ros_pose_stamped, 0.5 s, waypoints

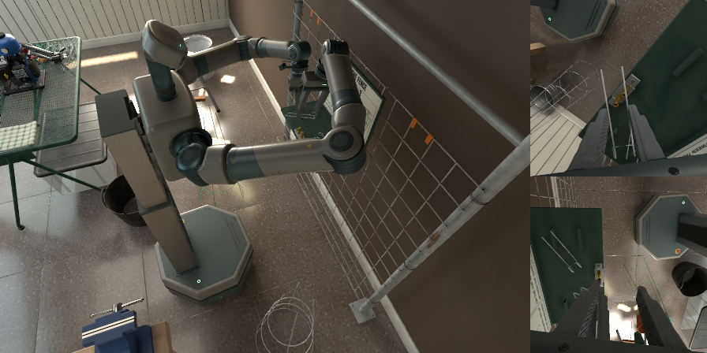R 531 -106 1211, -8 23 -97, -97 21 13, 55. L 583 21 1067, -5 -33 -94, 75 61 -25, 31. Base. Camera 17 -855 1959, 25 55 -80, 92 -40 1
right_pose: {position: {x: 0.5312, y: -0.1061, z: 1.2109}, orientation: {x: -0.618, y: 0.776, z: 0.117, w: 0.041}}
right_gripper: {position: 0.0553}
left_pose: {position: {x: 0.5833, y: 0.0214, z: 1.0667}, orientation: {x: 0.411, y: 0.896, z: -0.162, w: 0.048}}
left_gripper: {position: 0.0311}
base: {forward: 0.0000, left: 0.0000, turn_left: 0.000}

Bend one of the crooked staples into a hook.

right_pose: {position: {x: 0.5209, y: -0.0752, z: 1.2093}, orientation: {x: -0.709, y: 0.670, z: 0.214, w: 0.054}}
left_pose: {position: {x: 0.5028, y: -0.0174, z: 1.1258}, orientation: {x: 0.597, y: 0.731, z: -0.286, w: 0.167}}
left_gripper: {position: 0.0214}
base: {forward: -0.0001, left: -0.0001, turn_left: 0.000}
